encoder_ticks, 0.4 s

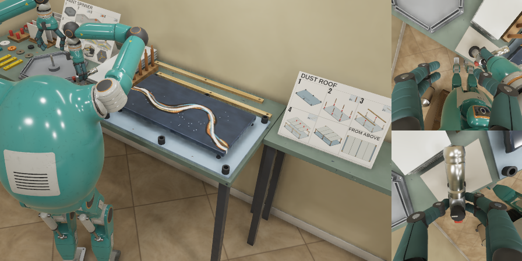R joints 114 40 -77 101 -76 87 50, 409 8 1013, -1 0 -100, -81 -59 0, 23, tips 0 -19 145, 12 20 146, -12 21 146. L joints 112 56 -57 99 -69 110 -15, 424 115 1154, 0 0 -100, 0 -100 0, 63, tips 0 41 146, 12 -39 147, -12 -39 147. Torso joints 458. Base. Camera -1077 -591 2000, 76 2 -65, 6 -100 3
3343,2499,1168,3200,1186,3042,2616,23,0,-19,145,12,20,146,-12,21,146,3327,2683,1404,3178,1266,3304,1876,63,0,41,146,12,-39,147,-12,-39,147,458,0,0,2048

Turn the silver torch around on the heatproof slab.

3372,2505,1132,3201,1208,3010,3095,8,0,11,129,12,-4,137,-12,-4,136,3324,2683,1403,3178,1265,3302,1875,63,0,41,146,12,-40,147,-12,-40,147,459,0,0,2048
